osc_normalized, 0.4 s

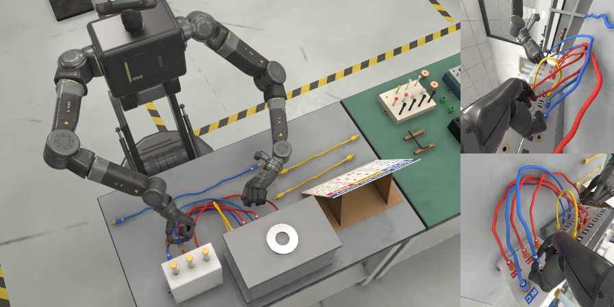R 632 -116 131, 71 -34 -62, -2 87 -50, 4, tips 19 33 107, 18 58 108, 7 45 62, -10 43 56, -22 42 50. L 597 169 91, 71 -40 -58, -1 82 -57, 13, tips 17 -28 107, 17 -67 108, 6 -43 74, -10 -40 66, -21 -39 60. Base. Camera 1213 -183 1745, -45 19 -87, 41 91 -1

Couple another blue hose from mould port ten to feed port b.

[0.138, 0.014, 0.007, 0.003, 0.080, 0.020, 1.00, 0.000, 0.000, 0.000, 0.000, 0.000, 0.000, 0.000, 0.000, 0.000, 0.000, 0.000, 0.000, 0.000, 0.000, 0.000, 0.000, 0.002, -0.001, 0.000, 0.000, 0.000, 0.74, 0.000, 0.000, 0.000, 0.000, 0.000, 0.000, 0.000, 0.000, 0.000, 0.000, 0.000, 0.000, 0.000, 0.000, 0.000, 0.000, 0.000, 0.000]
